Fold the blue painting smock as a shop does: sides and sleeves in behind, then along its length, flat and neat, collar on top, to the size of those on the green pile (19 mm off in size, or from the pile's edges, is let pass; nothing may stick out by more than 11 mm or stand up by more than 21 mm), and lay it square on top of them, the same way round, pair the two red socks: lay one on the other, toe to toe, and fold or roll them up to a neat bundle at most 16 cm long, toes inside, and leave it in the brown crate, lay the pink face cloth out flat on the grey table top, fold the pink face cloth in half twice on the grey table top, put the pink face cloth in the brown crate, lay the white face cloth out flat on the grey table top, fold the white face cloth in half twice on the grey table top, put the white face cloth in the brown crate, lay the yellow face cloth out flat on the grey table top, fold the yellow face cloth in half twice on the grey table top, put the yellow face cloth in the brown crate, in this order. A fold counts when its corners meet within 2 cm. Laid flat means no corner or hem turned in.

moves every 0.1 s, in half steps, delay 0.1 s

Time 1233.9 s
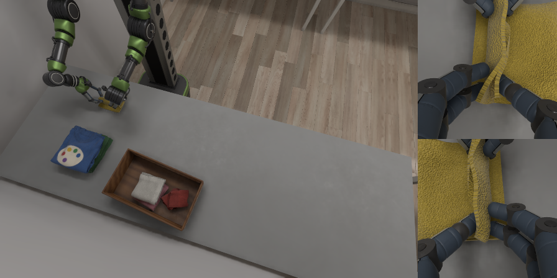C570 R341751400547584472472484405004t500486646i512509645m488506647e322673479 L363751393445584501528517595002t500513646i512494647m488494647e421673450

R502508500509500497500 L502508502509500497500
R502510500511500498500 L502512500511500496500
R502512500511500498500 L502512500511500496500
R502514502511500496500 L504512501511500496500
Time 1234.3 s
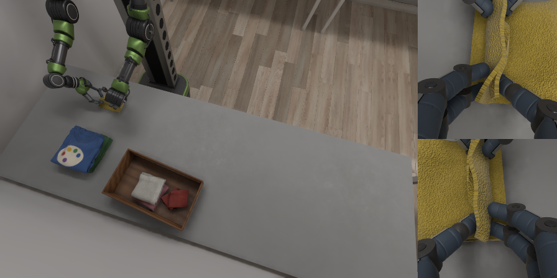C570 R341753400548584476472489405004t500486646i512509645m488506647e321671475 L363753393447584505528512595002t500513646i512494647m488494647e419671446

R502512502511500496500 L504512503511500498500
R502508502 L502508502
hold
hold
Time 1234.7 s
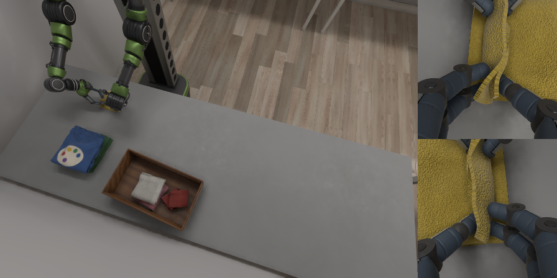C570 R341755400550585480472494404004t500486646i512509645m488506647e321669471 L363755393448585510528506596002t500513646i512494647m488494647e418669442

hold
hold
hold
hold
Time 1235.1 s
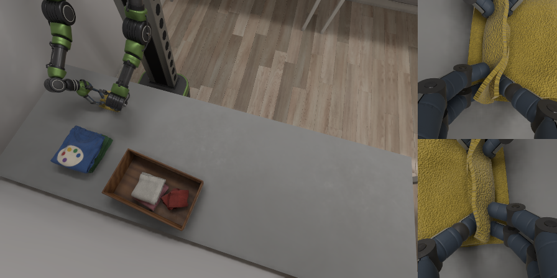C570 R341755400550585481472495404004t500486646i512509645m488506647e321669471 L363755393448585510528506596002t500513646i512494647m488494647e418669442

R501498504
hold
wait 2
Rt500512495i500495498m500490495 Lt500485494i500510496
Rt500504497i500502500m500499498 Lt500494497i500501498m500501498
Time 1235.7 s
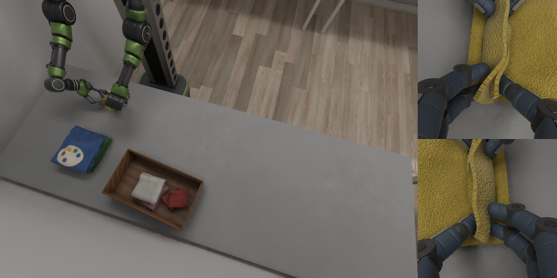C570 R341755400550585481472494404004t500486646i512509645m488506647e321669471 L363755393448585510528506596002t500513646i512494647m488494647e418669442

R500498500t500490500i500515502m500516500 Lt500510499i500485500m500484500
Rt500480500i500524502m500524500 Lt500520499i500477499m500476500
Rt500478501i500524501m500523500 L500498500t500523500i500477500m500476500
Rt500485500i500515500m500518500 L500498500t500516500i500482500m500482500
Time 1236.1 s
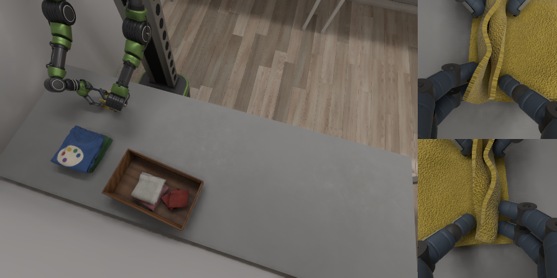C570 R341755400550585481472495404038t500471646i512528647m488525647e321669471 L363755393448585510528506596036t500529646i512476647m488475647e418669442

Rt500494500 Lt500507500
Rm500504500 Lm500496500
hold
R500498500 L500498500
R498498498 L498498498
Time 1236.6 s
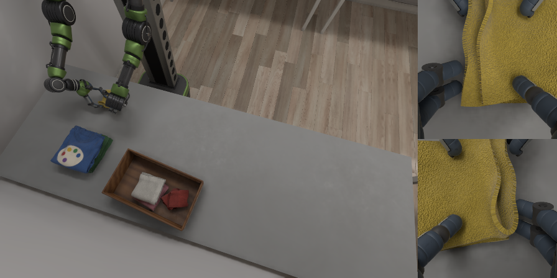C570 R341755400550585481472495404052t500465646i512534647m488534647e321669471 L363755393448585510528506596052t500535646i512466647m488466647e418669442

R497498493 L499498496
R497498493 L499498494
R499498494 L499498494
R499498494 L497496493
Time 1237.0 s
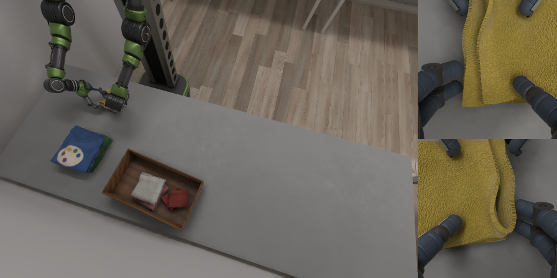C570 R341755399550585481472495404052t500465646i512534647m488534647e320669470 L363755392448585510528506596052t500535646i512466647m488466647e417669441

R499498494 L497498493
R499498496 L499498494
R499498496 L499498496
R499498496 L499496494
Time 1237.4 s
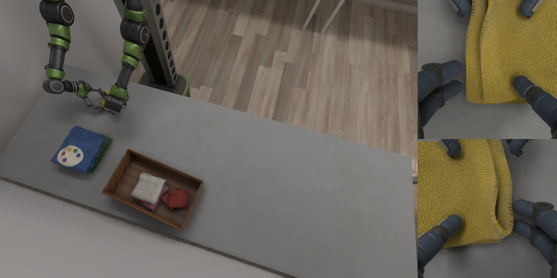C570 R340755397550585481472495404052t500465646i512534647m488534647e320668468 L362755390448585510528506596052t500536646i512466647m488466647e417668439

R497496493 L497496493
R497496493 L497498493
R497498493 L499498496
R499498496 L499498496
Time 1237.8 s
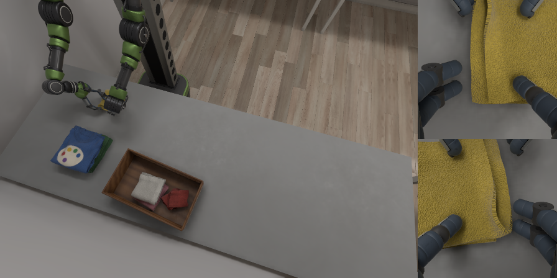C570 R340754396550585481472495404052t500465646i512534647m488534647e320667466 L362755389448585510528506596052t500536646i512466647m488466647e416667437

R499498496 L499498496
hold
L500496498
L500496500
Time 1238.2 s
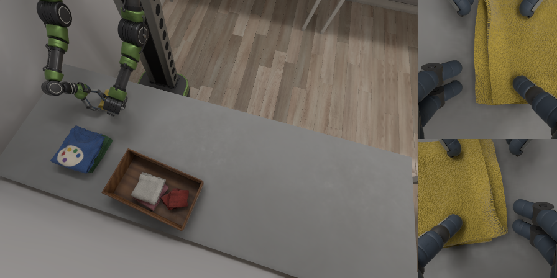C570 R340755395550585481472495404052t500465646i512534647m488534647e319666465 L362755388448585510528506596052t500536646i512466647m488466647e415666436

R502496500
hold
hold
R500498502
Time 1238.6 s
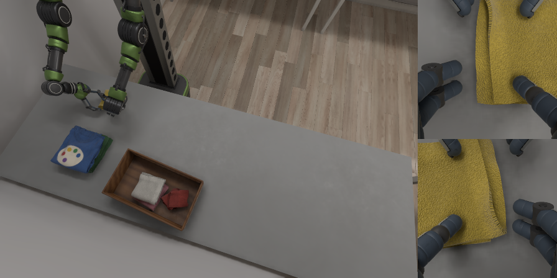C570 R340754395550585481472495404052t500465646i512534647m488534647e320666464 L362755387448585510528506596052t500536646i512466647m488466647e415666436

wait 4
L501496504
hold
hold
hold
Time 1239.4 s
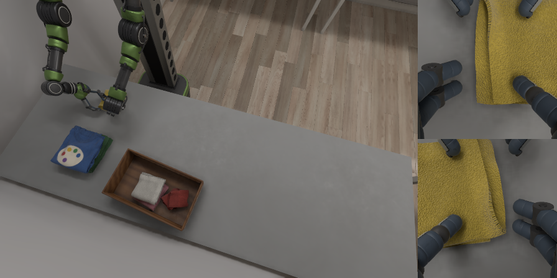C570 R340754395550585481472495404052t500465646i512534647m488534647e319666464 L362754388448585510528506596052t500536646i512466647m488466647e415666436

L502496502
R502488502e500490498 L502488502e497488495
R502474502e500476498 L500474502e497474493
R502462502e499462496 L500464502e497460493
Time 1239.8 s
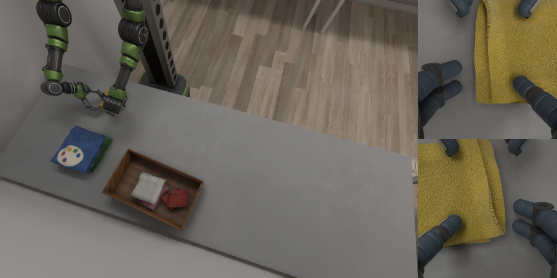C570 R340753395550585481472495404052t500465646i512534647m488534647e319666465 L362753388448585510528506596052t500536646i512466647m488466647e416666437

R500464502e499460494 L500464502e497460493
R500478502e499474494 L502476502e497472493
R500490502
hold
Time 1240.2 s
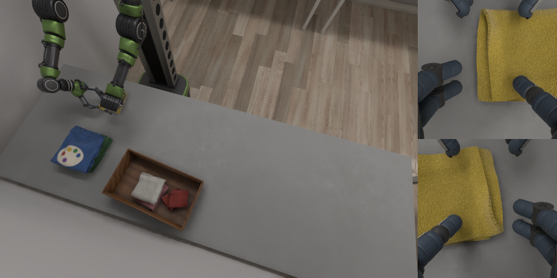C570 R340748395550585481472494404052t500465646i512534647m488534647e319660465 L362748388448585510528506596052t500536646i512466647m488466647e415660436

hold
R501496504504512501500 L510494512491500503500t500504500i500496500m500496500
R501494508508524503500 L521488522483500505500
R502492511511534504500 L529484531477500506500t500503500m500496500
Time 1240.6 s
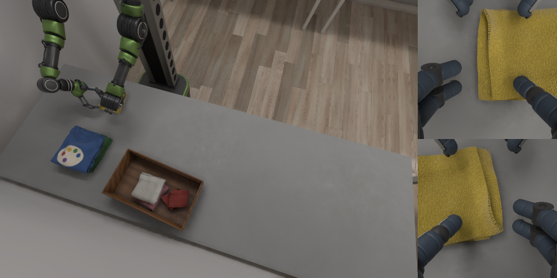C570 R339748394549585480468496405052t500465646i512534647m488534647e320660465 L362748388447584508528508596055t500537646i512465647m488465647e416661438

R502492513511536504500 L531480532474500508500
R503492509512536502500 L531482532474500508500
R501494506512536502500 L529484529474500508500
R501496506512536502500 L528484527474500508500
